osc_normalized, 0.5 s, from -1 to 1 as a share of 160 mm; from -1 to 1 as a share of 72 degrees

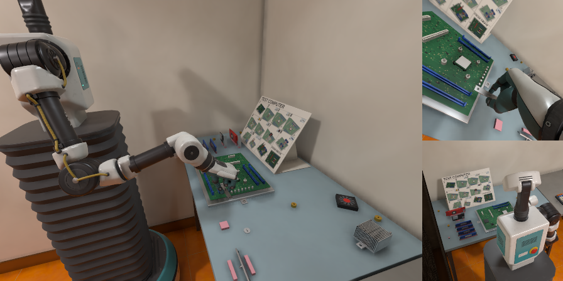R 493 -343 71, 5 0 -100, 100 -5 5, 3, tips 15 33 124, 17 58 126, 7 45 63, -10 42 56, -22 42 51. Base. Camera 299 -863 510, 25 88 -41, 95 -30 -6

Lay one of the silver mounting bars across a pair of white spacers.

[0.189, 0.565, 0.021, 0.000, 0.000, 0.000, 0.99, 0.006, 0.007, -0.002, 0.000, 0.000, 0.000, 0.000, 0.000, 0.000, 0.000, 0.000, 0.000, 0.000, 0.000, 0.000, 0.000, 0.000, 0.000]
